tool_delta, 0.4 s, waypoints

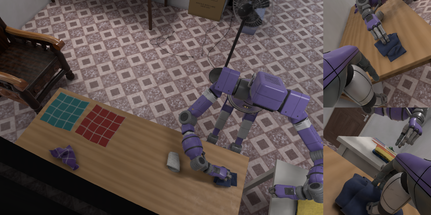R 395 1337 322, 40 91 -12, 87 -42 -27, 31, tips 16 22 124, 24 68 126, 6 68 126, -10 40 66. L 633 1232 210, 0 100 1, 98 0 -18, 17, tips 15 -24 124, 15 -69 125, 7 -44 74, -10 -40 66. Base. Camera 2184, 1 86 52, 100 -1 0

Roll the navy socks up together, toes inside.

R500500500500500500485t500507500i500490500m500491500r500500500 L500500500t500501500i500500500m500499500r500500500 B500500500
